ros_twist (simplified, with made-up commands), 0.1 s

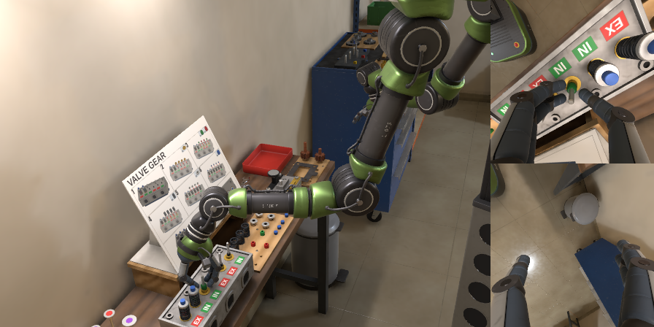R 559 -413 960, 27 -10 -96, 96 -1 27, 126, tips 0 -75 146, 12 74 147, -12 74 147. L 415 605 954, -5 -2 -100, 38 93 -3, 18, tips 0 18 146, 12 -17 146, -12 -16 146. Base. Camera -413 1164 1867, 64 -58 -50, -70 -71 -8

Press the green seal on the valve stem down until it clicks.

right_twist: {linear: {x: 0.000, y: 0.000, z: 0.000}, angular: {x: 0.00, y: 0.00, z: 0.00}}
right_gripper: {position: 0.126}
right_thumb: {thumb_x: 0.000, thumb_y: 0.000, thumb_z: 0.000}
right_index: {index_x: 0.000, index_y: 0.000, index_z: 0.000}
right_middle: {middle_x: 0.000, middle_y: 0.000, middle_z: 0.000}
left_twist: {linear: {x: -0.009, y: 0.012, z: 0.030}, angular: {x: 0.04, y: -0.08, z: 0.00}}
left_gripper: {position: 0.018}
left_thumb: {thumb_x: 0.000, thumb_y: 0.000, thumb_z: 0.000}
left_index: {index_x: 0.000, index_y: 0.000, index_z: 0.000}
left_middle: {middle_x: 0.000, middle_y: 0.000, middle_z: 0.000}
cmd_vel: {linear: {x: 0.000, y: 0.000}, angular: {z: 0.00}}
